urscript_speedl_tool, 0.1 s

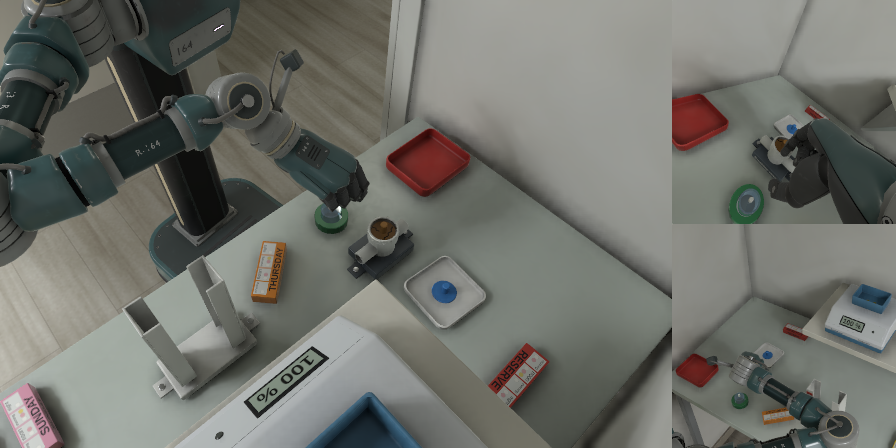R 5 618 497, 20 97 16, 87 -10 -48, 21, tips 15 22 125, 15 73 125, 6 43 74, -10 40 66, -21 39 60. Camera 738, -1 82 57, 100 1 0

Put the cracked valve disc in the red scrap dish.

speedl(in_tool([-0.019, 0.088, -0.021, -0.23, 0.28, 0.93]), a=5)
rq_move(214)
set_thumb([-0.001, -0.046, 0.000])
set_index([0.000, 0.057, 0.001])
set_middle([0.000, 0.000, 0.000])
set_ring([0.000, 0.000, 0.000])
set_little([0.000, 0.000, 0.000])
